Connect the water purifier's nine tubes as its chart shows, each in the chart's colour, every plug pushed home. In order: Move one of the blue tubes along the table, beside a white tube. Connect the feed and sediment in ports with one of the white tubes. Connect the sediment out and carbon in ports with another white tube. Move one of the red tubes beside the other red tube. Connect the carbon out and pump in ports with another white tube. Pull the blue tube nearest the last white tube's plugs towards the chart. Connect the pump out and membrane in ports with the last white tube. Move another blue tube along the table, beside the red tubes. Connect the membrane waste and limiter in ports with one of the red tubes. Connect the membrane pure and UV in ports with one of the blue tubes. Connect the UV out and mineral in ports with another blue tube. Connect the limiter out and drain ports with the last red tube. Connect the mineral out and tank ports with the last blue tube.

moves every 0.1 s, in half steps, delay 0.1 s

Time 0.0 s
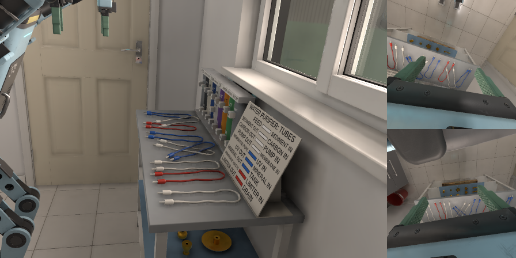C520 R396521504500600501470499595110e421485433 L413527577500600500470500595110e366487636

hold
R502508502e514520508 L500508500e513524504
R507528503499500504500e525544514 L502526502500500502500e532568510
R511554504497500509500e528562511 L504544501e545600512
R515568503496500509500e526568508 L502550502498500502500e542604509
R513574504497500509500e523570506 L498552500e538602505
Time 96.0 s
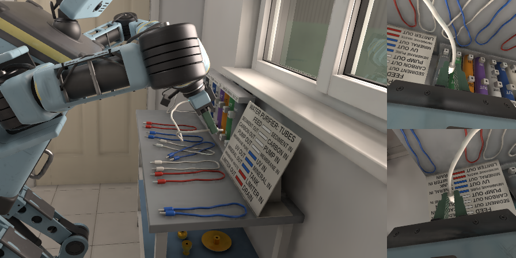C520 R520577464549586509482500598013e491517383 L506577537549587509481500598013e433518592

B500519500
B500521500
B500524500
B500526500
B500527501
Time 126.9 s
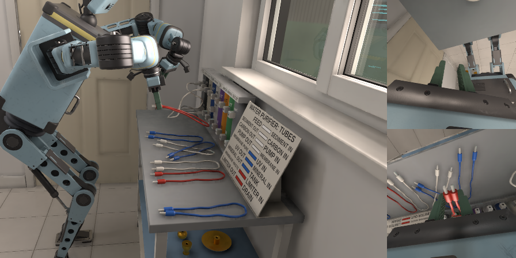C520 R473590552525597504487499599028e446529478 L464584632454586521460500409028e440518680

R517494448 L507502460500488500500
R511496472 L504502479500492500500
R504498489500500500500 L503500493
hold
hold
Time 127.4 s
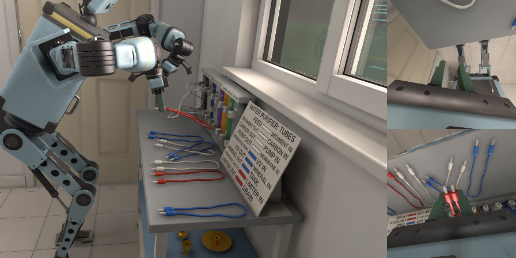C520 R477589542526597504485500599028e435533468 L465584625452586516468500405028e442520673

hold
hold
hold
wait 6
B500498500
B500496500
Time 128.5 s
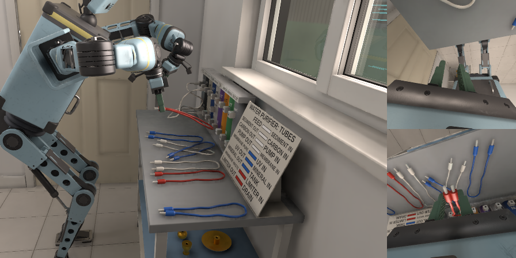C520 R476589542526597504485500599028e435533468 L465584625452586516468500405028e442520673

B500494500
B500493500
B500492500
B500491500
B500491500
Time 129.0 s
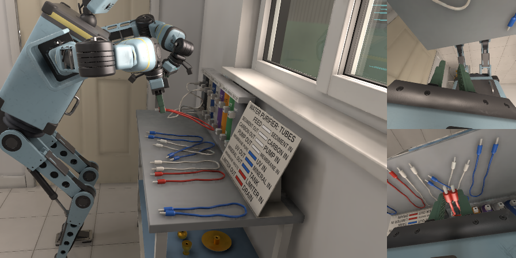C520 R477589538526597504485500599028e436533465 L466584621452586516468500405028e443520670

B500490500
B500490500
B500490500
B500490500
B500490500
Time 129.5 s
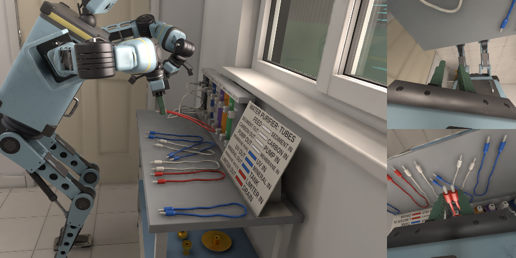C520 R478589533526597504485500599028e437533460 L467584616452586516468500405028e444520665

B500491500
B500493500
B500494500
R500500502 B500496500
B500497500
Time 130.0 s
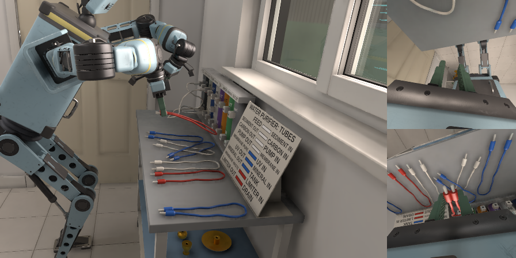C520 R479589529526597504485500599028e438533455 L468584612452586516468500405028e445520660

hold
hold
B500498500
B500496500
B499495500
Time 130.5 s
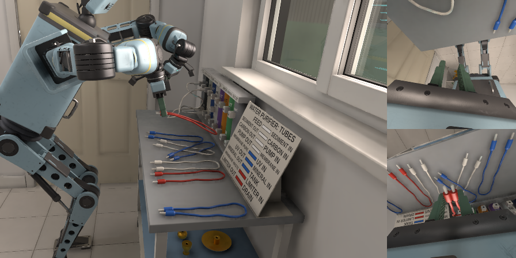C520 R479589528526597504485500599028e438533454 L468584611452586516468500405028e445520659

B499494500
B500492500
B500491500
B500491500
B500490500
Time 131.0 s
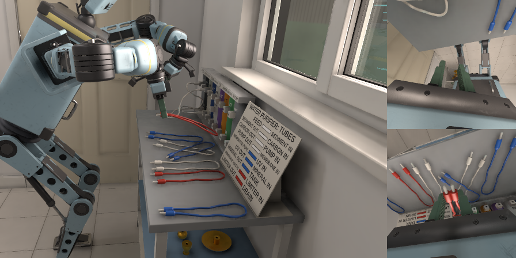C520 R480589524526597504485500599028e439533451 L468584607452586516468500405028e446520656

B500490500
B500490500
B500490500
B500491500
B500492500
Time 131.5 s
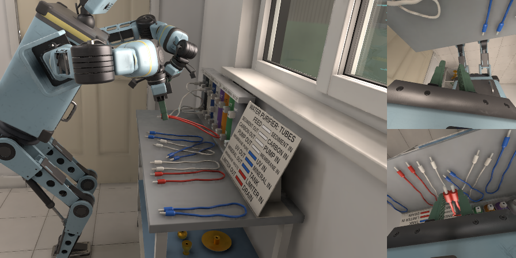C520 R481589519526597504485500599028e440533446 L469584602452586516468500405028e447520650

B500492500
B500493500
B500495500
hold
B500499500
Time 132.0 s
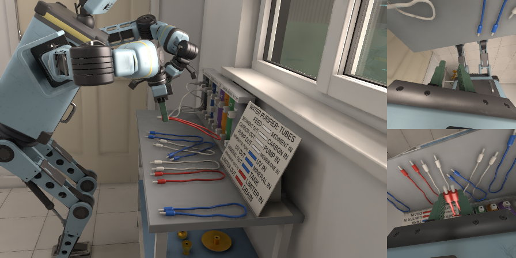C520 R482589515526597504485500599028e440533442 L470584598452586516468500405028e448520647

hold
B500498500
B500496500
B500495500
B500494500
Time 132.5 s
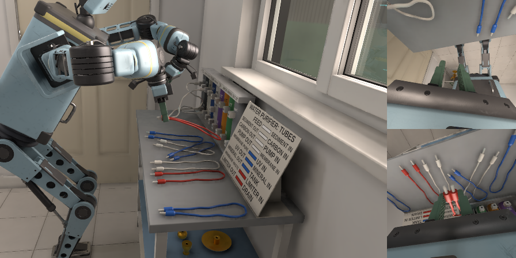C520 R482589514526597504485500599028e441533441 L470584597452586516468500405028e448520646

B500492500
B500491500
B500490500
B500490500
B500490500
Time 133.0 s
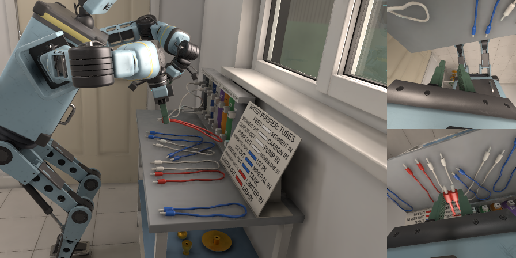C520 R483589510526597504485500599028e442533437 L471584592452586516468500405028e449520641

B500490500
B500490500
B500491500
B500492500
B500493500
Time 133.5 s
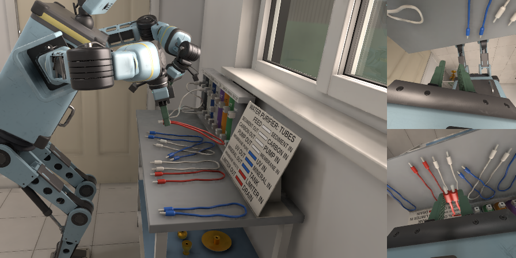C520 R484589505526597504485500599028e443533431 L472584587452586516468500405028e450520636

B500494500
B500495500
hold
B500499500
B500499500
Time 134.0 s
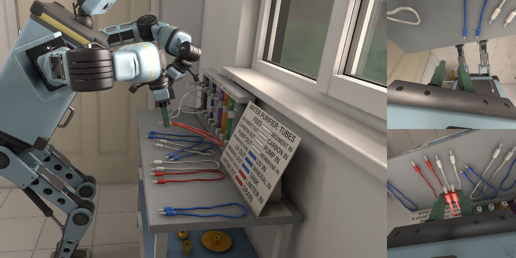C520 R484589502526597504485500599028e443533428 L473584585452586516468500405028e450520633

B500498500
B499496500
B499495500
B500493500
B500492500
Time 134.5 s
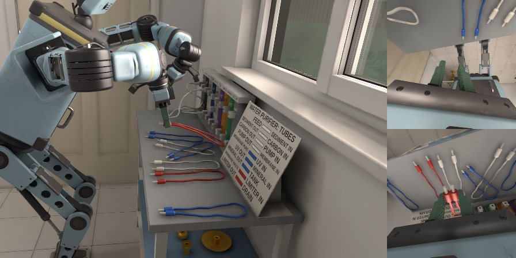C520 R484589500526597504485500599028e443533427 L473584583452586516468500405028e450520632

B500491500
B500491500
B500490500
B500490500
B500490500
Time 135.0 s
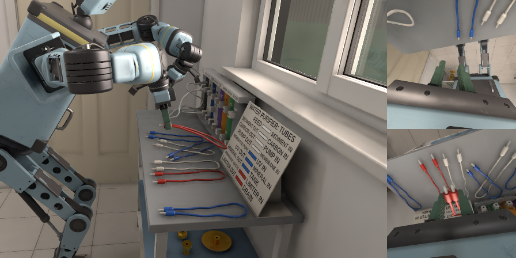C520 R485589496526597504485500599028e444533422 L474584578452586516468500405028e451520627

B500490500
B500491500
B500492500
B500493500
B500494500
